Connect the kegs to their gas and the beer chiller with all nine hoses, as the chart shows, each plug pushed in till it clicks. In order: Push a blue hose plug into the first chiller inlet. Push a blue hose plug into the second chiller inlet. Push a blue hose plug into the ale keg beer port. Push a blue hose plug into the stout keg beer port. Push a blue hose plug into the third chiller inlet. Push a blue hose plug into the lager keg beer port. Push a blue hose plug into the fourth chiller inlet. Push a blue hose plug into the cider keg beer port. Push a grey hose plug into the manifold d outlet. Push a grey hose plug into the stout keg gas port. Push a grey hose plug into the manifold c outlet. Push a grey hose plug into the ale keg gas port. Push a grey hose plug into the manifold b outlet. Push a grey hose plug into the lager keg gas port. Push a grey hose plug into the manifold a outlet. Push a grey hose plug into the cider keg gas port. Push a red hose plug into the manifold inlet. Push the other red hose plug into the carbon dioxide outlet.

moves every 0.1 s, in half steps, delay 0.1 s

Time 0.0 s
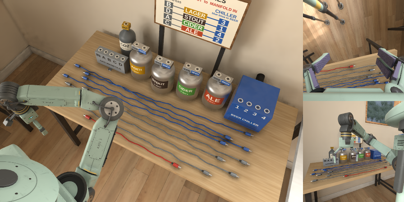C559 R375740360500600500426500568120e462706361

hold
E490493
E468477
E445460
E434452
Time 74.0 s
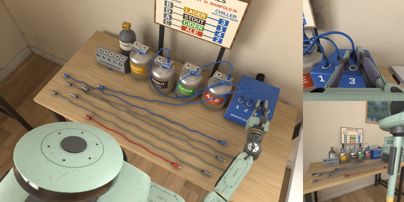C559 R633742388539498592592499461016e544750270

R500528500496500502500
R500532500495500503500
R500536500493500504500
R500534500
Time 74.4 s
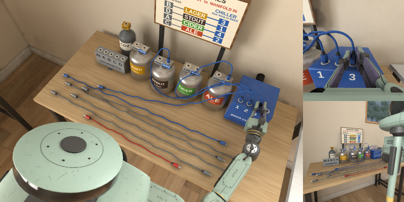C559 R633746388539499592592499461016e543752270

R500536500494498505500e502486499
R500532500494498505500e502486499
hold
R500528500
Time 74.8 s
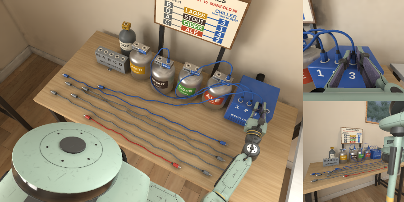C559 R633747388539500592592499461016e544752270

R500520500497500504500
R500512500499500503500
R500504500501500502500
R500498500
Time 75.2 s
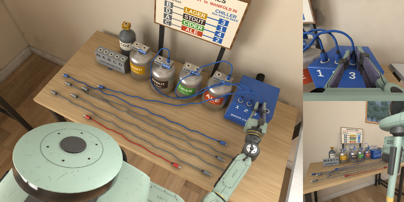C559 R633747388539499592592499461016e543752270

hold
hold
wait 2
R500498500502500499512
hold
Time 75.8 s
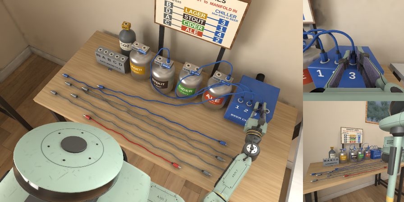C559 R633747388539500592592499461016e543752270

hold
hold
hold
hold
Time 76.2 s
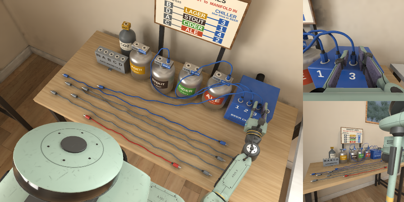C559 R633747388539499592592499461028e543752270

R486498487497498504500
R461494464491496509500
R426490449487492518500
R394490454489486526500
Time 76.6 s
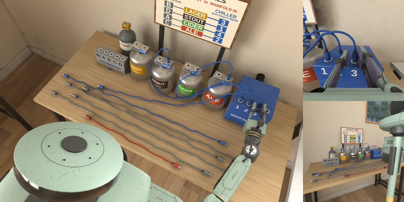C559 R630746385538502593593501462028e541749265

R374492471494482532500
R366494489500480534500
R361496505502478533500
R363498518505476531500e465474468
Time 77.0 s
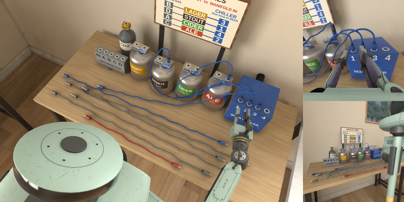C559 R602744378524513596594522473028e528733249

R363500531506476529500e479488482
R363502540506476529500e487496489
R369504546505476527500e495498496
R370506550503478528500e505502504
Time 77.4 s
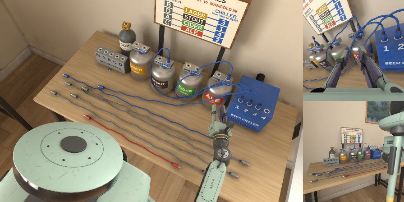C559 R577744383509513599591539487028e525731246

R370506554503478528500e514504513
R372506558502478526500e524510519
R372510562502478526500e533508532
R377508562500482525500e537512537
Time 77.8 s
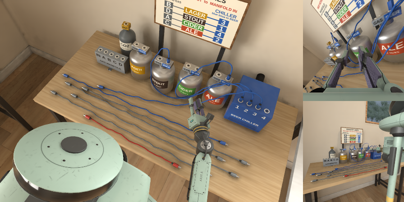C559 R551745394491511599583556501028e527731248

R376512565498482526500e545512551
R379508566496484527500
R380512568494484528500
R380512568491486530500
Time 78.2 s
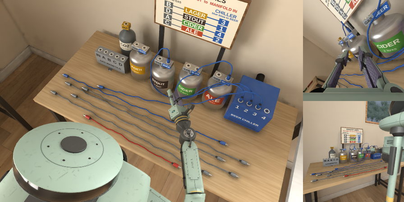C559 R525747407477509597570571509028e536733258

R382512569488488529500
R383514570485492528500
R385516569481496528500
R385516569477498530500
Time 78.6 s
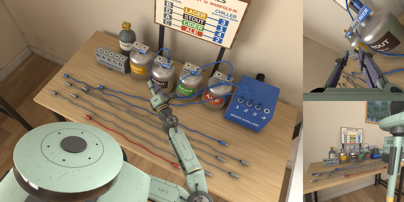C559 R501750422467511594553584509028e547734278

R383516566473504530500e528488648
R384518559469510527500e516486654
R382520551464514526500e498470664
R381522544458520524500e478454674
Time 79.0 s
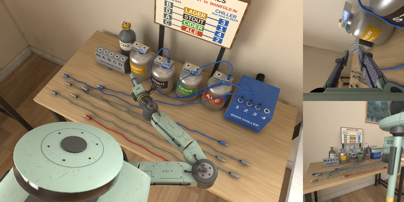C559 R476754435465521591534594491028e553732308

R387522539455526521500
R388524532451530519500
R394526526448532516500
R405526521446534513500e401452647
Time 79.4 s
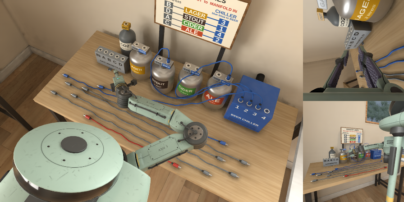C559 R452759443475545586514589457028e545722345

R412528517439536509500e395478639
R422532514436536507500e392492622
R437534513435534505500
R447534512434534503500
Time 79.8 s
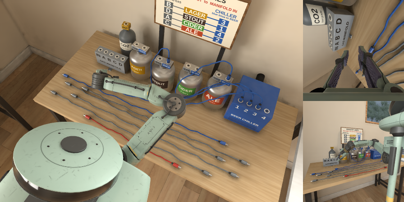C559 R434765447490576565494564424028e524716372

R462534509436530502500
R473532505437526501500
R484530504444522500500
R491526500453518500500e441518533
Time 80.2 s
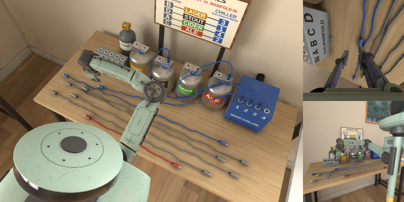C559 R425772449499598519472518406028e500720390

R496518500469512501500e461512520
R500508500487506500500e484506508
Re496506505
hold
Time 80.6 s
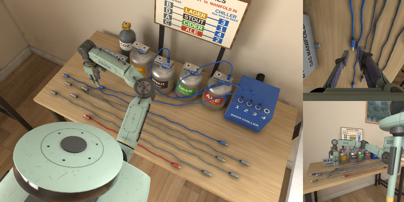C559 R424775449500600500465500406028e495722393

hold
R523518497500502500500
R542538494
R540554495
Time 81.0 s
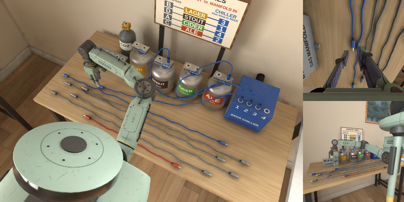C559 R425776449500600501465501406028e496722393

R521558498e520524496
R506548499e507518501
R503534501e503512501
R506516511
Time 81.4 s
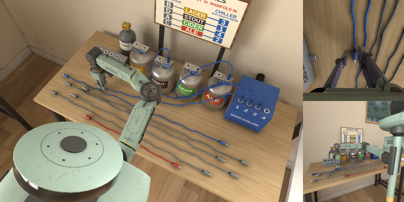C559 R431788448500600500464500407028e502728391

R508508519
R506506515
R501512506
R501510502
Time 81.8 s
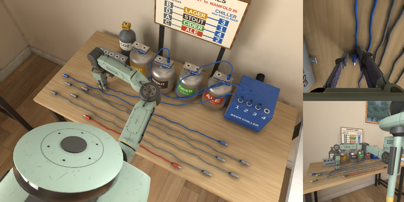C559 R432790451500600500464500407028e501729392

hold
hold
R500500500500500500472
hold
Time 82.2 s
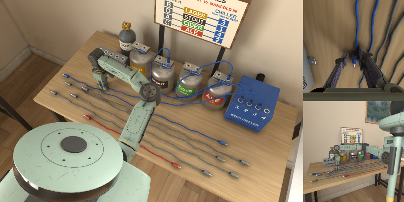C559 R432791451500600500464501407028e501730392

hold
hold
hold
hold
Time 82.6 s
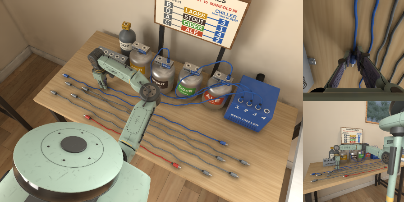C559 R432791451500600500464500407017e501730392

hold
hold
R503474501506484499500
R507446501514464497500
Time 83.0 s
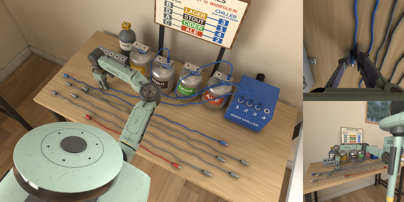C559 R432791451500600501465501406016e502729392

R515422499521450493500e525454478
R524412499524442490500e533446469
R535410498527438486500e542446460
R544414497528440485500e550454453
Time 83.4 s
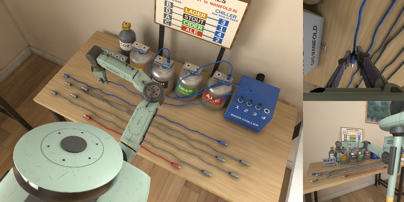C559 R435777451502599514496515401016e506722388

R551416498531442481500e557460445
R558418499534444480500e561464439
R561424500535446477500e563488440
R567426503536450474500e565512443
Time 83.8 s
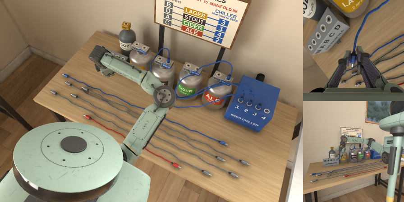C559 R445759450503593538540533415016e518713377

R572430508541454470500e565508434
R574432508545458465500
R574438511546464462500
R574440516547468460500
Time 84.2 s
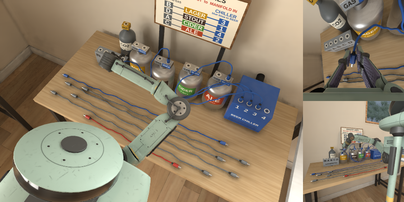C559 R460745451504577564572542445016e531714363

R575446522547476455500
R572450525546482451500
R571456533546488446500
R567460537546492446500
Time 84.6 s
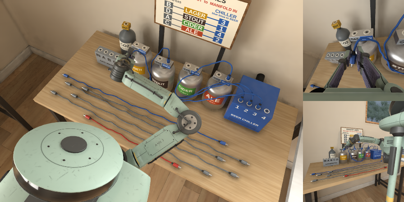C559 R477732456511546588593526475016e541714346

R564468548542498446500
R556476554538504453500
R543486561531506464500
R530496557522506477500e492516531
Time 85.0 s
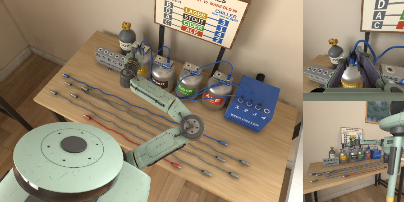C559 R488726465521516596598500479016e542716345

R517498536512504489500
hold
hold
hold
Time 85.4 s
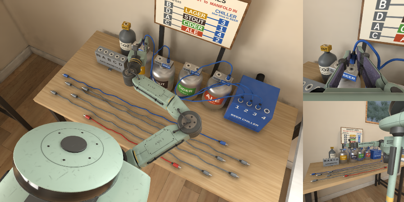C559 R492726473524504597597492476016e541718350

hold
hold
hold
R499508503504500495500
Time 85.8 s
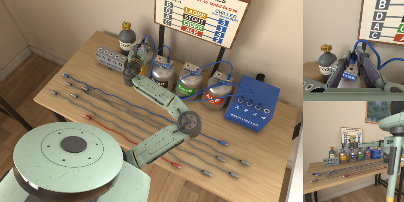C559 R492726473524504597597492476016e541718350

R499512503506500490500
R496514502505500493500
R497512499
R498516501
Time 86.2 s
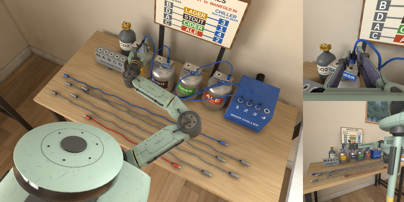C559 R492727473524500597596489476016e541720351

R500522500
R500526500497500499500
R502534499494502501500
R502536499492502502500
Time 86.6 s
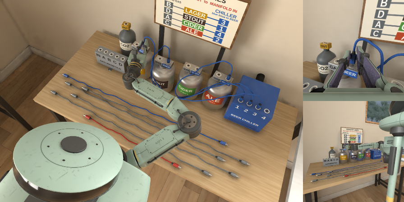C559 R492730473524499597596489476016e542723351

R503536501490502503500
R504538500
R504540500
hold
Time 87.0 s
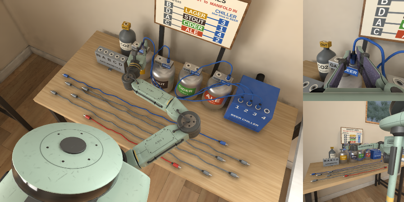C559 R491732473525499597596489475016e541724352

R505534502
R505524502494500501500
R505514502496500500500
R505508502496500500500
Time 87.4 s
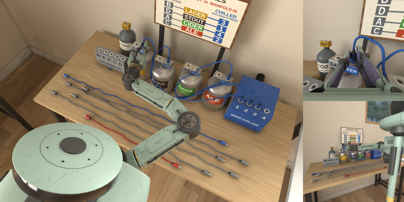C559 R491733473525499597596489475016e542725352

R505502502497500499500
R504500500
hold
hold
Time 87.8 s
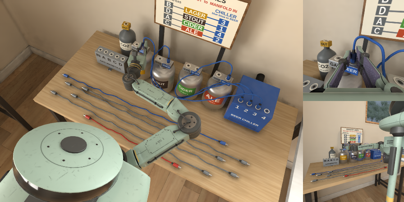C559 R491733473524500597597489476016e542724352

R503502501496502500500
R501504502494500501500
R501512502493500499500
R500520500493500499500
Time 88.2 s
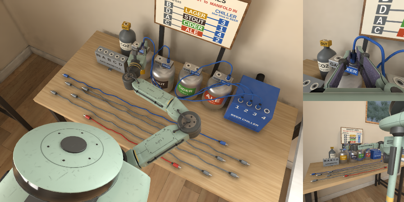C559 R491733473524502597597489476016e542723352

R500528500491502500500
R500536500489500501500
R501540502
R501544502488500504500
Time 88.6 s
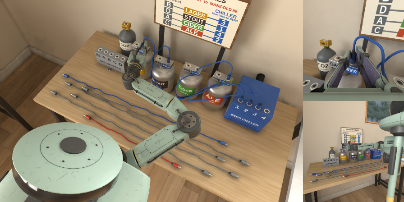C559 R491733473524502597596489476016e541723352

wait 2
R501540502488500502500
R501536502489500501500
R501528502492500502500
R501520502494498501500
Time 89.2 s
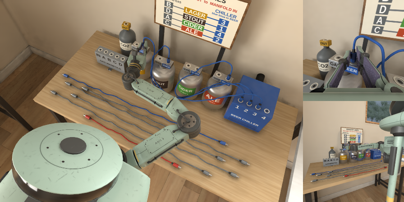C559 R491733473525501597596489475016e541724352

R501514502496498500500
R501508502
hold
hold
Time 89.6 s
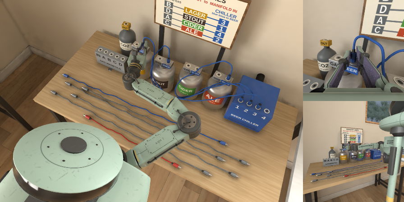C559 R491733473524502597597489476016e542723352

R500504500500500500510
R502500499501500502508
R503494501504500512500
R505490502508502520500
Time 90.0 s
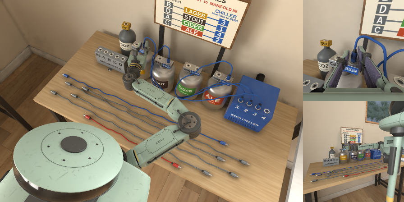C559 R491733473524502597597491476024e542724351

R504492500507500517500
hold
hold
R498500501500500500476
